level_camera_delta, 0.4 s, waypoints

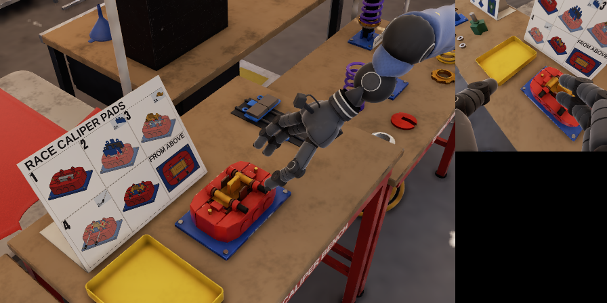R 69 734 765, -73 68 -9, -5 7 100, 94, tips 0 -64 177, 15 52 178, -15 52 178. Base. Camera 1000, -2 68 74, 100 2 0

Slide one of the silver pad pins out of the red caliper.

R513555528525525502467t500516500i500481500m500481500 B500500500
